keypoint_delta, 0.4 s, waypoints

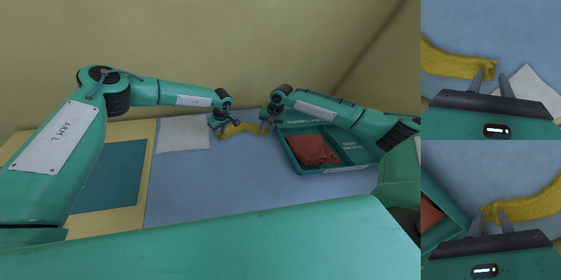R 294 554 506, 0 100 0, -95 0 30, 38. L 44 552 472, 0 100 0, -83 0 -56, 38. Base. Head -8 52. Camera 586, 0 79 61, 100 0 0

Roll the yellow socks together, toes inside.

R505465498504499499496499502 L496465497495501497503500502 B500500500
